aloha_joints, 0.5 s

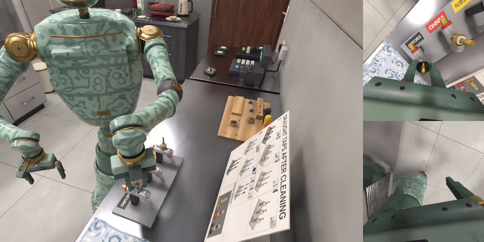R joints 18 47 -45 116 77 -109 84, 328 -250 822, 0 0 -100, 0 -100 0, 110. L joints 74 9 -53 57 102 -132 -90, 590 118 1023, -1 0 -100, -9 100 0, 32. Torso joints 391. Base. Camera 987 142 1561, -76 20 -61, 24 97 2
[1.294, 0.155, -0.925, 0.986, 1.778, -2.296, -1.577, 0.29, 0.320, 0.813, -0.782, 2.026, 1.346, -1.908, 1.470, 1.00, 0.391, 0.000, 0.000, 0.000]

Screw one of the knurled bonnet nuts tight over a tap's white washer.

[1.257, 0.131, -0.835, 0.996, 1.732, -2.358, -2.768, 0.20, 0.319, 0.814, -0.782, 2.026, 1.345, -1.907, 1.469, 1.00, 0.391, 0.000, 0.000, 0.000]
